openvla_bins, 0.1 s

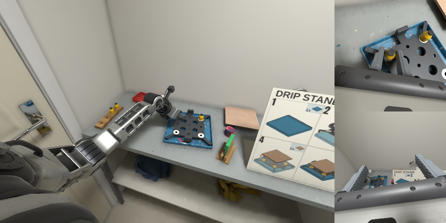R 344 -138 39, 6 -45 89, 100 4 -5, 110. L 59 14 730, 54 26 80, 66 46 -59, 28. Base. Head 33 38. Camera 500, 0 -79 -61

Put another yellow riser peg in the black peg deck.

128 128 128 128 128 128 255 128 128 128 128 128 128 89 128 128 128 128 128
